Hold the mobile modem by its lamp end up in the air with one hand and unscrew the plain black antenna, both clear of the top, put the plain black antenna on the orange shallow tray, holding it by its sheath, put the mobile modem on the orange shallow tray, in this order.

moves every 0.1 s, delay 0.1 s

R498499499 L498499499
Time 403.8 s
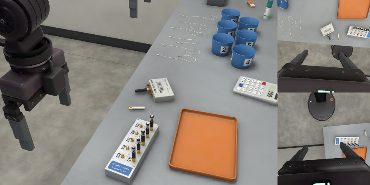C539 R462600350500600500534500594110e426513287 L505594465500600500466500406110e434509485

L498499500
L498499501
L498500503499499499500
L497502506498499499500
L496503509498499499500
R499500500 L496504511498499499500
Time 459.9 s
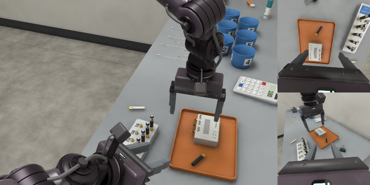C539 R514630358567544560567500426050e419565267 L539639398501600500404501527110e483544440

L495494500
hold
L498499500
hold
hold
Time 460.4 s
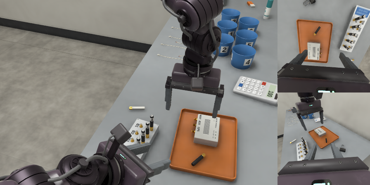C539 R514631358567544560567500426050e419565267 L538637398500600500404500526110e483542443

hold
hold
hold
hold
hold
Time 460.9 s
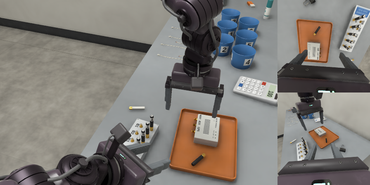C539 R514631358567544560567500426050e419565267 L538637398500600500404500526110e483542443

hold
hold
hold
hold
hold
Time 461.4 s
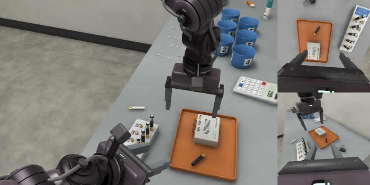C539 R514631358567544560567500426050e419565267 L538637398500600500404500526110e483542443

done
